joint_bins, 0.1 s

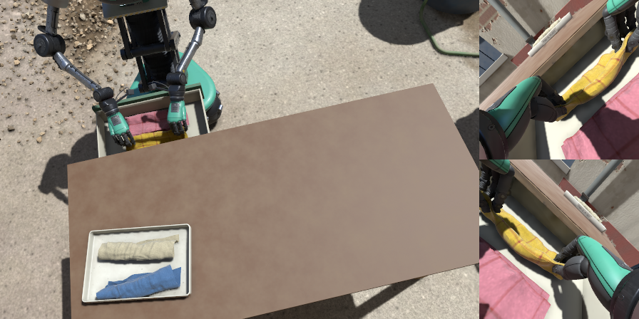R joints 37 34 -53 89 7 -37 46, 603 -118 723, 30 8 -95, 92 24 32, 0, tips 15 39 125, 21 54 127, 4 54 127, -13 47 122, -28 49 109. L joints 25 15 -32 88 2 -42 24, 599 76 724, 30 -7 -95, -92 23 -31, 1, tips 15 -36 126, 21 -51 126, 4 -52 127, -13 -47 121, -27 -49 109. Torso joints 229. Base. Camera 1457 285 2154, -42 2 -91, 19 98 -7

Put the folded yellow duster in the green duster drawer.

132 129 123 127 134 125 128 0 128 128 128 128 128 128 128 128 128 128 128 128 128 128 128 129 128 127 126 131 123 126 0 128 128 128 128 128 128 128 128 128 128 128 128 128 128 128 128 128 128 128
